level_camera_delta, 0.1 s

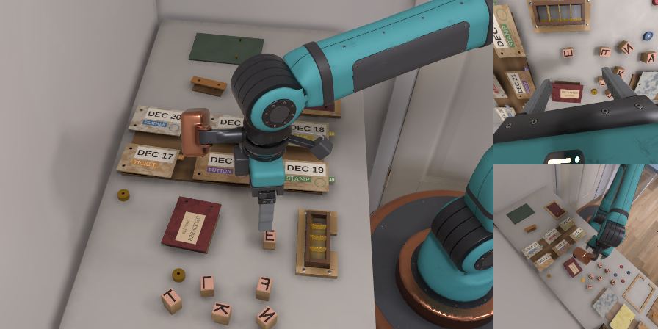R 42 757 626, 1 100 -1, 10 -1 -100, 89. Camera 906, 2 73 68, 100 -2 0

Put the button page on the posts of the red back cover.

R464529565501507501500
